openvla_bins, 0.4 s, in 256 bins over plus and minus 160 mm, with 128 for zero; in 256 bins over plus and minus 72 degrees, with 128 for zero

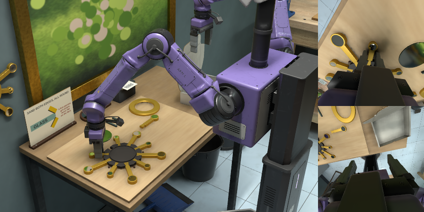R 175 -252 1773, 1 86 52, 62 -41 67, 94. L -231 180 1645, 0 86 52, 2 -52 86, 25. Base. Camera 1035, -1 -86 -52

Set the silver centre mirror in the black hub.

128 128 128 128 128 128 255 128 123 125 128 128 128 57 128 128 128
